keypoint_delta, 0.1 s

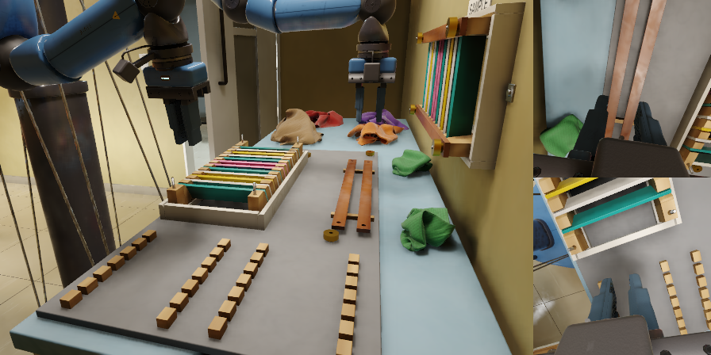R -143 129 613, 6 99 15, 90 1 -43, 18. L 225 133 794, 0 100 1, -96 -1 28, 32. Base. Camera 328, -1 32 95, 100 3 0

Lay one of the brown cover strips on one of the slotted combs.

R501497500499501493502500497 L502499492500501499500500499 B500500500
